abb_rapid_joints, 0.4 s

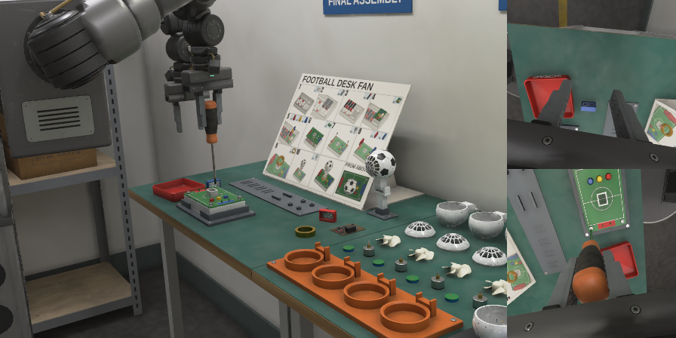R joints 114 -13 -103 97 -69 21 103, 403 89 203, -1 0 -100, -99 -15 1, 29. L joints 114 47 -119 131 -71 5 80, 412 310 152, 0 0 -100, 100 0 0, 48. Torso joints 725. Base. Camera -32 -1339 469, 34 91 -25, 93 -37 -6
T_ROB_R: MoveAbsJ [114.0,-13.3,-102.7,97.0,-68.8,21.2,103.2], vmax, fine, tool0;
T_ROB_R: g_MoveTo 28.9;
T_ROB_L: MoveAbsJ [113.8,47.1,-118.9,130.6,-71.3,5.1,80.4], vmax, fine, tool0;
T_ROB_L: g_MoveTo 48.3;
Set_torso [725.2];
Set_base [0.0,0.0,0.0];

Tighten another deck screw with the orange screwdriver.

T_ROB_R: MoveAbsJ [118.6,-14.5,-108.3,98.2,-60.7,23.9,54.3], vmax, fine, tool0;
T_ROB_R: g_MoveTo 21.1;
T_ROB_L: MoveAbsJ [113.7,47.1,-119.0,130.5,-71.3,5.0,80.3], vmax, fine, tool0;
